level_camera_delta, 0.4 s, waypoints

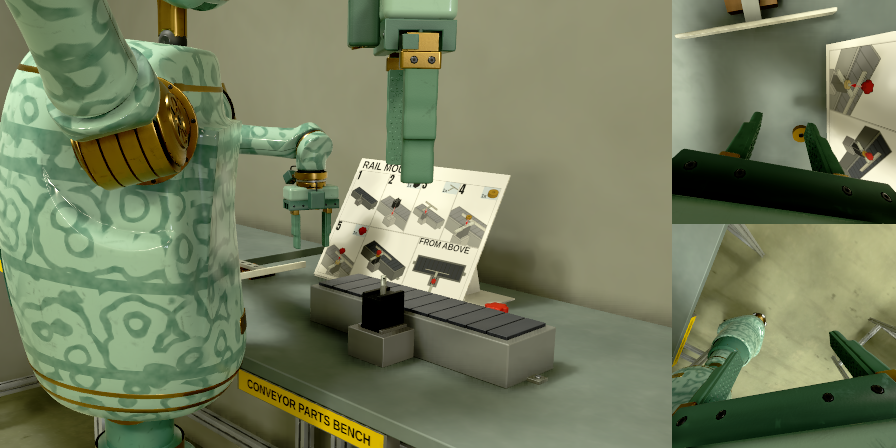R 53 52 568, 0 100 0, 2 0 -100, 110. L -47 338 1641, 2 100 -1, 93 -1 36, 54. Base. Camera 442, 0 18 98, 100 -2 0

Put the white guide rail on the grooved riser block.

R500500500 L393544591500459501500 B500500500
